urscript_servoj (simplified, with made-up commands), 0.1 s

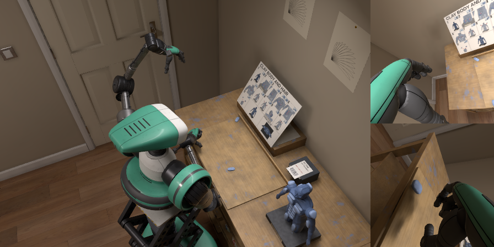R joints 28 -1 -63 104 -14 -73 -7, 424 152 61, 53 -23 -82, 46 89 4, 22, tips 17 21 107, 17 72 107, 6 44 74, -10 40 66, -22 40 59. L joints 116 60 -49 99 84 -115 34, 430 306 535, 0 0 -100, -100 0 0, 96, tips 15 12 123, 21 -106 124, 4 -106 125, -13 -107 122, -28 -104 102. Torso joints 235. Base. Camera -402 -818 1633, 41 54 -74, 73 -67 -9
right: servoj([0.4926, -0.0139, -1.0966, 1.8069, -0.2430, -1.2776, -0.1236])
right: rq_move(198)
right: set_thumb([0.017, 0.021, 0.107])
right: set_index([0.017, 0.072, 0.107])
right: set_middle([0.006, 0.044, 0.074])
right: set_ring([-0.010, 0.040, 0.066])
right: set_little([-0.022, 0.040, 0.059])
left: servoj([2.0202, 1.0537, -0.8565, 1.7314, 1.4669, -2.0111, 0.5962])
left: rq_move(0)
left: set_thumb([0.015, 0.012, 0.123])
left: set_index([0.021, -0.106, 0.124])
left: set_middle([0.004, -0.106, 0.125])
left: set_ring([-0.013, -0.107, 0.122])
left: set_little([-0.028, -0.104, 0.102])
set_torso([0.235])
set_base([0.000, 0.000, 0.0000])

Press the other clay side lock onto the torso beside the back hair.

right: servoj([0.6562, -0.0808, -1.1092, 1.6070, 0.0517, -1.1951, -0.1456])
right: rq_move(197)
right: set_thumb([0.016, 0.021, 0.107])
right: set_ring([-0.010, 0.040, 0.065])
left: servoj([2.0184, 1.0544, -0.8569, 1.7315, 1.4666, -2.0095, 0.5958])
set_base([0.000, 0.000, -0.0001])
